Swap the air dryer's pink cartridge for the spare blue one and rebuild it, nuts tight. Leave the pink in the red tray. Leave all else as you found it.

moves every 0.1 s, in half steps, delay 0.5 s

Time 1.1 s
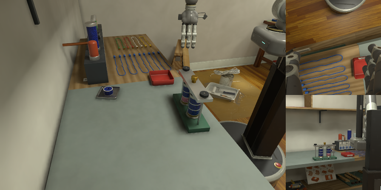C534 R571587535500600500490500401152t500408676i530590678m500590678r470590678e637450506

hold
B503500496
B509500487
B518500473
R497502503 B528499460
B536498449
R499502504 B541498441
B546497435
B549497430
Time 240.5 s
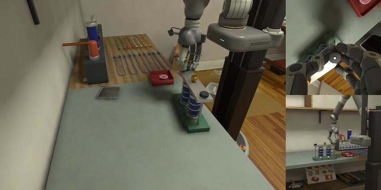C534 R551587440499600499563501577025t500478675i530515676m500527679r470515676e612447474

Rt500510497m500488496
Rt500504499m500494499
Rt500499500i500501500m500501500r500501500
R501500504t500498500i500502500m500502500r500503500
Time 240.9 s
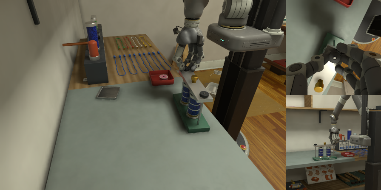C534 R551587440500600499588500547025t500478675i530515676m500526679r470515676e614448471

Rt500497500i500504500m500503500r500504500
Rt500497500i500505500m500504500r500505500
Rt500490500i500513501m500508499r500512501
Rt500481500i500521502m500514499r500521502
Rt500476500i500527502m500520499r500527502
Rt500481500i500522501r500522501
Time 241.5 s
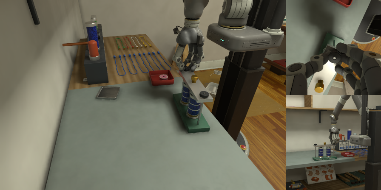C534 R551587441500600500588500547028t500476676i530515676m500528679r470515676e614448471

Rt500488500m500508500
hold
hold
hold
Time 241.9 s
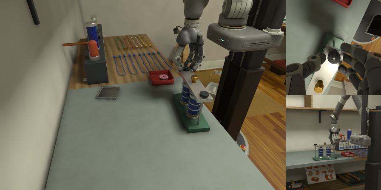C534 R551587441500600500588500547046t500467676i530528677m500536678r470528677e614448471

Rr500501500
hold
hold
R500498500
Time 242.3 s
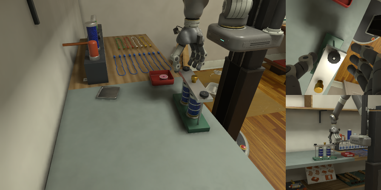C534 R551587441500600500588500547079t500448676i530550678m500551678r470549678e614448471

hold
R500498500
hold
R500498500
hold
R500498500
R500498500
R495486505
R491468513
R474454534
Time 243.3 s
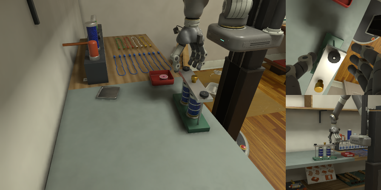C534 R551587441500600500588500547080t500448676i530550678m500551678r470550678e614448471

R452450559
R434456578
R427468590
R429476590
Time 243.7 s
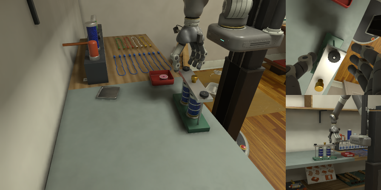C534 R551586441500600500588500547080t500448676i530550678m500551678r470550678e615447472

R433484582
R447490566
R462494545
R480496524
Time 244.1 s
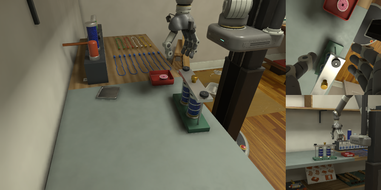C534 R542575453500600499588500547080t500448676i530550678m500551678r470550678e613444481

R492498508
hold
hold
hold
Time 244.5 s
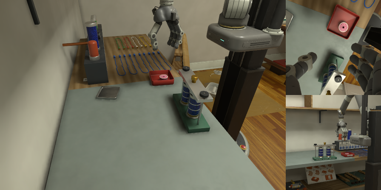C534 R527571471500600499588500547080t500448676i530550678m500551678r470550678e607445483

hold
hold
hold
hold
